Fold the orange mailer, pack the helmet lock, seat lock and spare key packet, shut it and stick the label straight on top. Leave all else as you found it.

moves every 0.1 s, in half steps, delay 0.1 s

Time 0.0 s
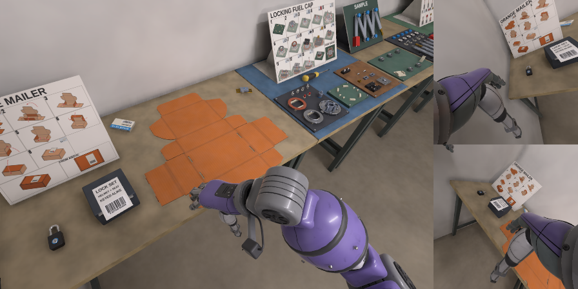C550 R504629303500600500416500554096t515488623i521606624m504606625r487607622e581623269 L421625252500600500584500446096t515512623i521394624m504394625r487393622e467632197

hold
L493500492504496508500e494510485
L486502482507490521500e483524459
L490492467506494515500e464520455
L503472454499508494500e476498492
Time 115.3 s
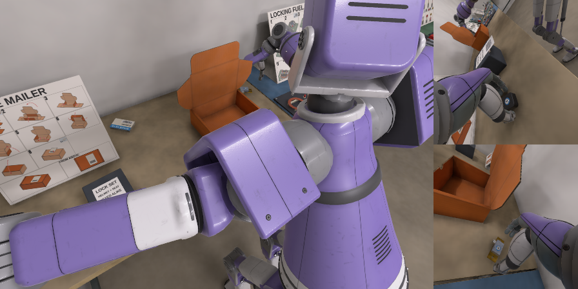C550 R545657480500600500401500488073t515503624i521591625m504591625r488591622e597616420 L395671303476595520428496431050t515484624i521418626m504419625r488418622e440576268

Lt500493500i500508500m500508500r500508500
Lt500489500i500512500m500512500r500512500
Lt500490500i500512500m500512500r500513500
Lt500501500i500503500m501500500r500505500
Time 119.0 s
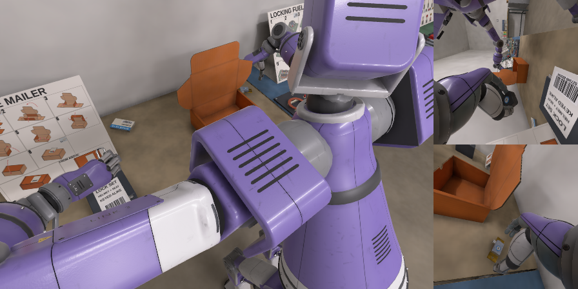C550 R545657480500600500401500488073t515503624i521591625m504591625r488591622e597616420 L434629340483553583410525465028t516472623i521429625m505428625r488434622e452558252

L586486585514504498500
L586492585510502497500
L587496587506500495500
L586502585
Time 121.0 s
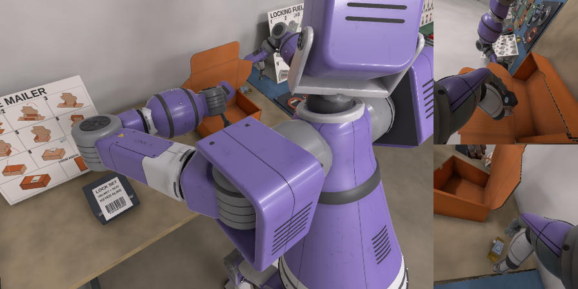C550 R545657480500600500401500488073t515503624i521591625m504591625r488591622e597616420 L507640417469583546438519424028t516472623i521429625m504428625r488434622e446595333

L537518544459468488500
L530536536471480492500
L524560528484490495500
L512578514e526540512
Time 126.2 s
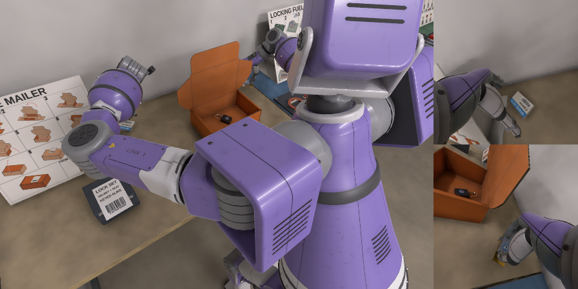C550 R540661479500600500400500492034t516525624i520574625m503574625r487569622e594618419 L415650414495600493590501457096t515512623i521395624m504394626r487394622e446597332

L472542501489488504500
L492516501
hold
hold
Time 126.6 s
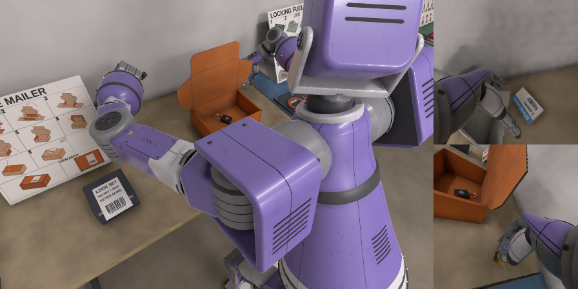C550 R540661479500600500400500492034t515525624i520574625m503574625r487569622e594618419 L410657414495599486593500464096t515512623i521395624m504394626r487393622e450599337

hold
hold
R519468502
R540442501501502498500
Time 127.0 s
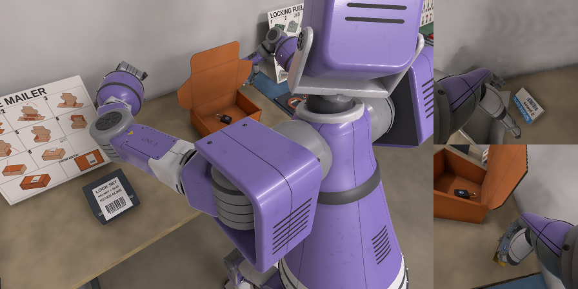C550 R540661479500600500400500492034t515525624i520574625m503574625r487569622e594618419 L410657414494599486593501464096t515512623i521395624m504394626r487393622e450599337

R573442491505508494500
R596460471506514489500
R587460441506520492500
R556452414505524496500
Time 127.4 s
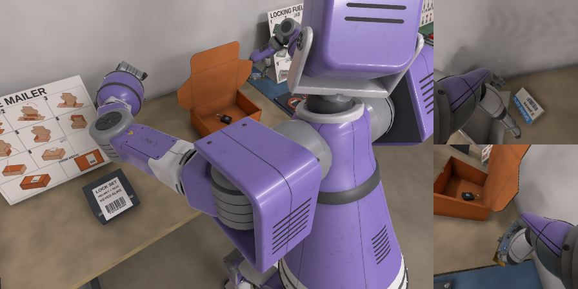C550 R554650477504600503400505498034t515525624i520574625m503574625r487569622e608619417 L410657414494599486593501464096t515512623i521395624m504394626r487393622e450599337

R515452395504528498500
R480456388500532500500
R451464394499532502500
R432472399498532503500
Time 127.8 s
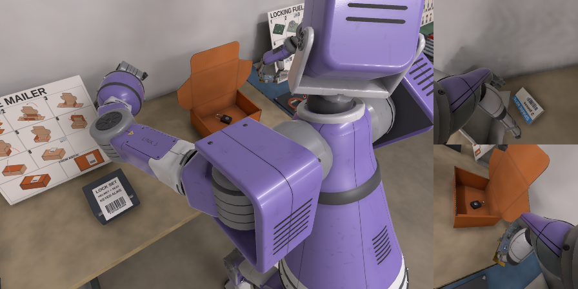C550 R559640457507600506402506518034t515525624i520574625m503574625r487569622e627623406 L410657414494599486593501464096t515512623i521395624m504394626r487393622e450599337

R417482411499532504500e456530498
R407488415499532504500e429536506
R398494423499534504500
R396502432498534506500
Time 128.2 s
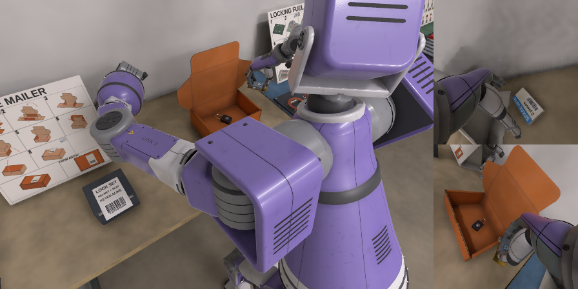C550 R540636435506600504410504544034t515525624i520574625m503574625r487569622e614631406 L410657414494599486593501464096t515512623i521395624m504394626r487393622e450599337

R390510440498536506500
R388518446498540506500
R386526455497544508500
R390534463497546508500
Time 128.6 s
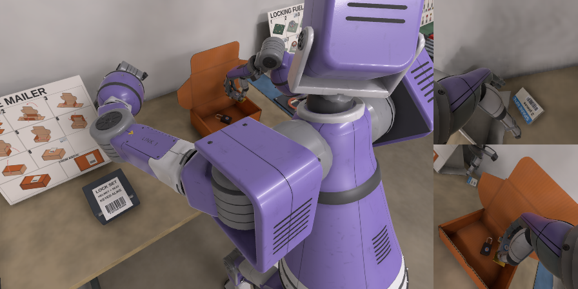C550 R520638424504600502423502564034t515525624i520574625m503574625r487569622e596635406 L410657414494599486593501464096t515512623i521395624m504394626r487393622e450599337

R411552474498536506500
R437570484499520504500
R468586493499508502500
R490592500
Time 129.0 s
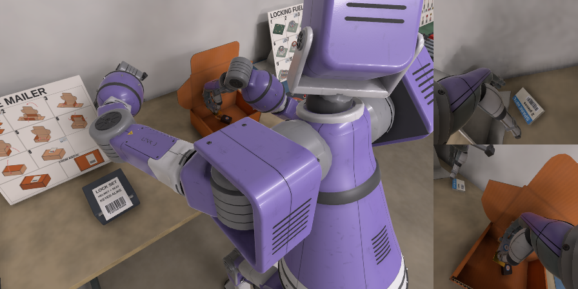C550 R500648417500600500442500581034t515525624i520574625m503574625r487569622e579640398 L410657414494599486593501464096t515512623i521395624m504394626r487393622e450599337

R502588501
R503574502
R503554502
R502538501
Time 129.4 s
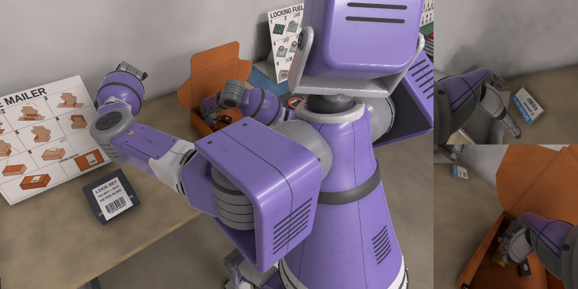C550 R499666417500600499443501582034t515525624i520574625m503574625r487569622e583645393 L410657414494599486593501464096t515512623i521395624m504394626r487393622e450599337

R502522501
Rt501529490
hold
hold
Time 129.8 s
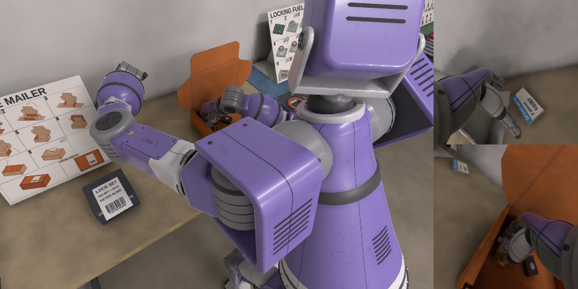C550 R499671417499600500442500582034t515525624i520574625m503574625r487569622e585646391 L410657414494599486593501464096t515512623i521395624m504394626r487393622e450599337

R500500500500500500500
hold
hold
hold
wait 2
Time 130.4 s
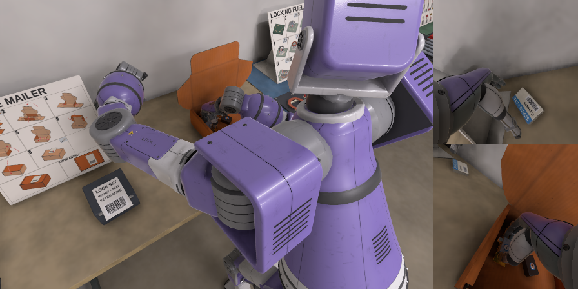C550 R499671417499600500443500582034t514525624i520574625m503574625r487569622e585646391 L410657414494599486593501464096t515512623i521395624m504394626r487393622e450599337

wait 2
R500500500t502521494i500486497m501492498 L507530513500502500500t500498501i500502501m500502500r500502500
Rt500506499i500496500m500498500 L515556527500504500500t500499500i499500500m500501500r500501500
Rt500499500i500501500m500501500r500501500 L514562524
L505550509t500501500i500498500m500499500r500498500
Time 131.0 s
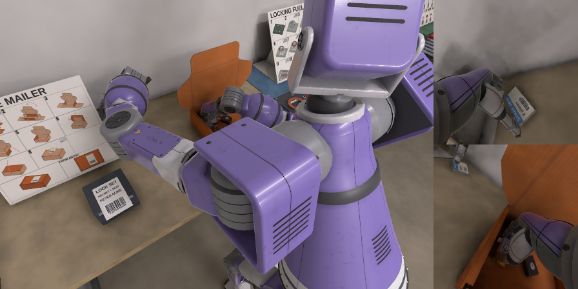C550 R499670417499600500443500582036t514524624i521574625m504575625r487569622e585646391 L412664417494599486593500462096t515511623i521396625m504395626r487395622e453602341

Ri500501500m500501500r500502500 L500538503t500501500
R500498500t500499500i500501500m500501500r500502500 L502526501t500498501i500502501m500502500r500502500
R501484498t500494500i500505500m500505500r500507500 L502514501
R503462500501500498500t500489500i500508500m500507500r500509500 Lt500497501i500503501
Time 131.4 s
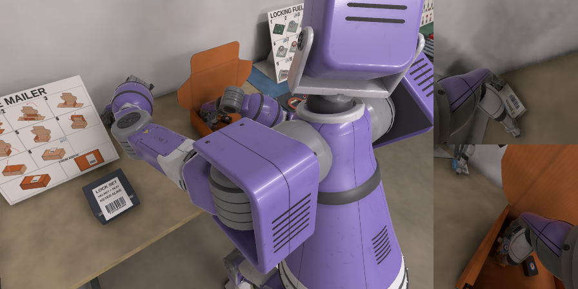C550 R499670417499600500443500582040t514522624i521576625m503577625r487572622e585646391 L412672418494599486593500462096t515511624i521396625m504396625r487395622e458605344

R501430498t501492500i500505500m500505500 Lr500503500
R503404500t501496500i500501500m500501500 Lt500493502i500504501m500502500r500506500
R512396497498496499500t501500500i500497500m500498500 Lt500496500i500503500m500504500r500504500
R531408496497492498500 Lt500496500i500503500m500504500r500505500
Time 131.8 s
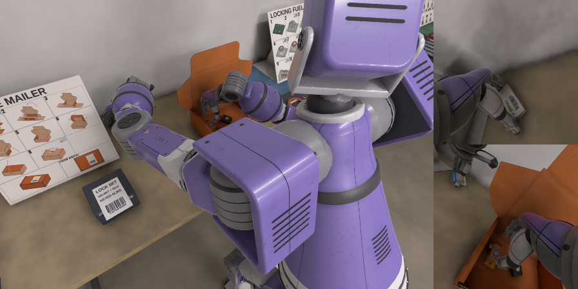C550 R500654417500600500442500582054t515513624i521582625m503582625r487580622e581644394 L412672418494599486593501462092t515506625i521400626m504398625r487400622e458606344

R571434497497484498500e538484529 Li500503499m500505500
R606468501498480499500e592496521 Lt500497500i500504500m500505500r500505500
R627484510502480501500 Lt500496500i500504500m500505500r500504500
R625492521502484504500 Lt500501500i500501500m500505500r500505500
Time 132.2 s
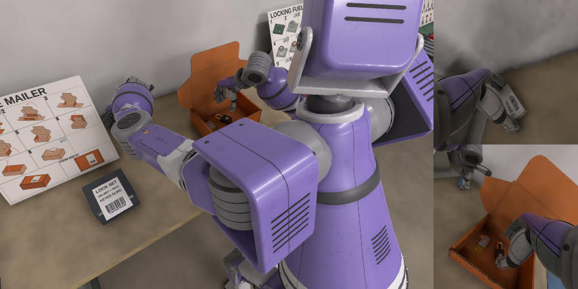C550 R516642417500600499433501574051t515514624i521580625m503580625r487580622e588640400 L412672418494599486593501462084t515503625i521403625m504404625r487405622e458606344

R625494531502488507500 Lt500501500m500505500
R623494540504490508500 Lt500493501i500504501m500501500
R621492546505492509500e646468449 Lt500483501i500507501r500501500
R617492548507494511500e622472430 L500498500t500478501i500510501m500502500
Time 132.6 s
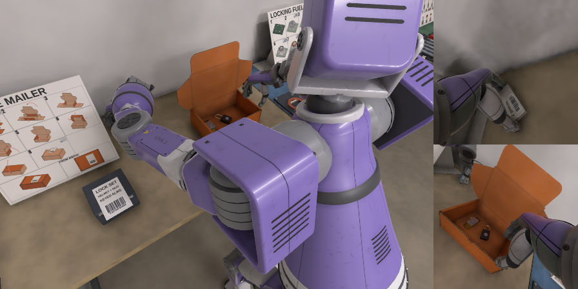C550 R543640424494600502427494568051t515514624i521580625m503580625r487580622e620638396 L412672418494599486593501462082t515503625i521404626m504406625r487409622e458606344

R617492548510496513500e603482413 L500494500t501482501i500511501m500505500
R618490546511498516500e577494400 L500488500t501483501i500512501m500506500r500503500
R623488537514500518500e549508391 L500472500
R622486526514502518500e527514394 L499458502
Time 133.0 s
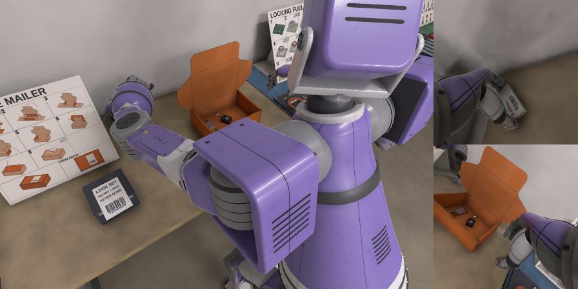C550 R567638434483598508426482565051t515514624i521580625m503580625r487580622e642634378 L412670418494599486593501463080t515500625i521405625m504406626r487410622e457605344

R593490511510504513500e513512421 L498454499
R554494502507504508500 L500456500
R521500499 L500476500
hold
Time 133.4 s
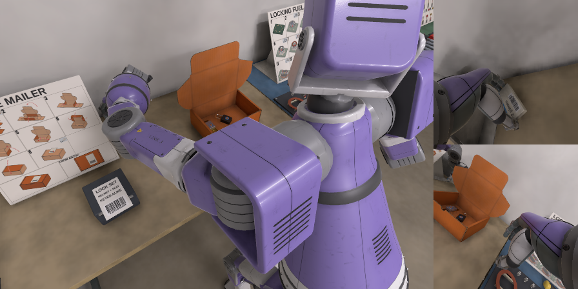C550 R583636436474595516429470564051t515514624i521580625m503580625r487580622e646636361 L412661418493599486593501462080t515501625i521405625m504406626r487410622e454602342

hold
hold
L511464493500500497500
L525432484502498494500e466470469
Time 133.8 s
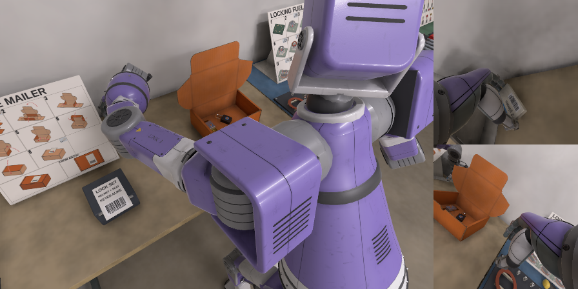C550 R583636436474595516429471564051t515514624i521580625m503580625r487580622e646636361 L412660418494599486593500462080t515501625i521405625m504406626r487410622e454601342

L551428464504498488500e456472446
L579450444503498482500e456488433
L596460438503500482500e463496433
L602470440503504487500e473500444
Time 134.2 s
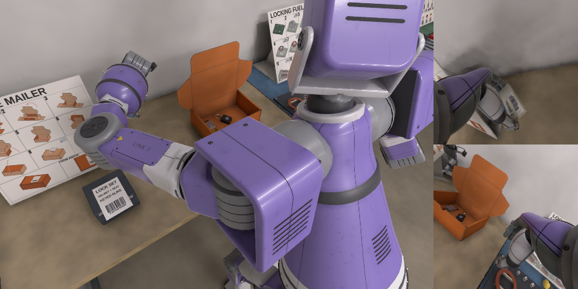C550 R583636436474595515429471564051t515514624i521580625m503580625r487580622e646636361 L425647409503599489593494463080t515501625i521405625m504406626r487410622e446596331

L607470447502506491500
L610476453501508493500
L616478461499510494500
L618480472500510497500
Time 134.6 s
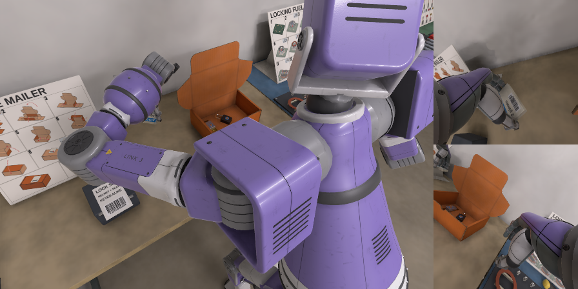C550 R583636436474595516429471564051t515514624i521580625m503580625r487580622e646636361 L451640398507599491590490458080t515501625i521405625m504406626r487410622e442598322

L623484484500512497500e513494533
L623488494501514498500e515466549
L625490508500516500500e522442570
L622494522499518502500e537428587
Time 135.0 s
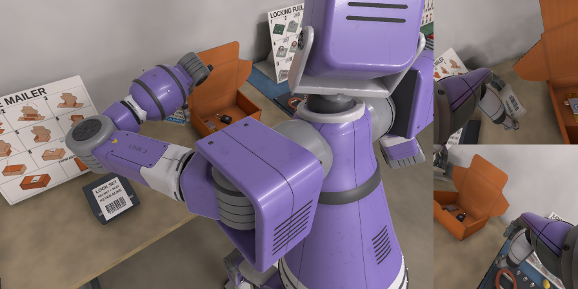C550 R583636436474595515429471564051t515514624i521580625m503580625r487580622e646636361 L474638396507599492586490450080t515501625i521405625m504406626r487410622e444595328

L620498535499518504500e552432593
L611502543501518506500e565462589
L610506555501520506500e577490587
L605510564501522506500e584502581
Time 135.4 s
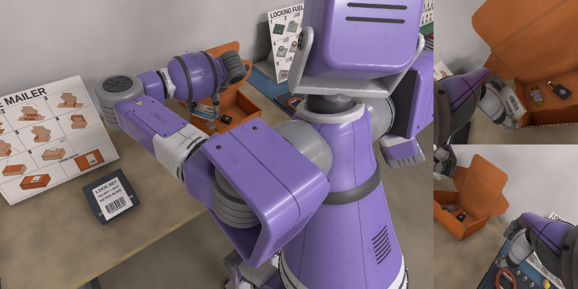C550 R583636436475595516429471564051t515514624i521580625m503580625r487580622e646636361 L501638406501600491578494438080t515501625i521405625m504406626r487410622e458583351

L599514574499524507500e590504573
L596516582500528510500e597508565
L588522586499530512500e600528554
L576528584500530513500e592540541
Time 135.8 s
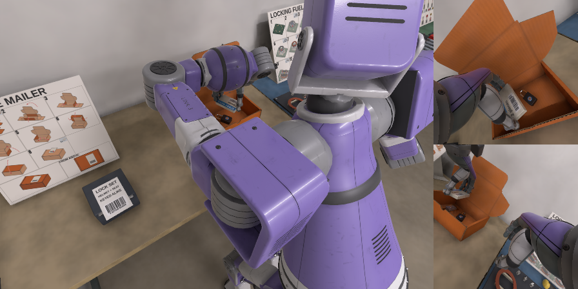C550 R583636436475595516429471564051t515514624i521580625m503580625r487580622e646636361 L519641420493599490567497425080t515501625i521405625m504406626r487410622e474584363

L557546570501520508500e577554524
L538564549502510504500e558566510
L516580525e535576494
L502586507e518580483
